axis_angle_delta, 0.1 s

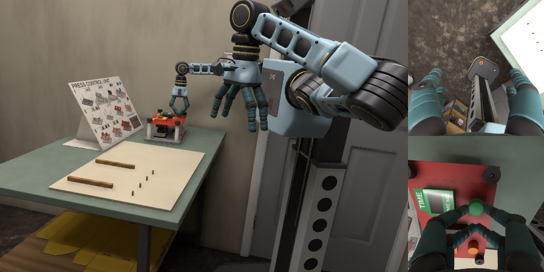R 375 -526 922, 0 3 -100, -99 15 0, 19, tips 18 -17 130, 19 18 131, -19 5 126, -19 -5 126. L 301 300 1092, 0 0 -100, 48 -88 0, 112, tips 19 66 131, 19 -66 131, -19 -66 131, -19 66 131. Base. Camera 491 947 1237, -17 -95 -28, -99 15 9

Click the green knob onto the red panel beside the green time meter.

right position: 0.0 0.0 -0.1; gripper: 0.5; thumb: 0.0 2.6 -1.2; index: 0.0 -4.2 -2.7; middle: 0.0 -2.4 -1.6; ring: 0.0 2.4 -1.7
left position: 0.0 0.0 0.0
base: 0.0 0.0 0.0
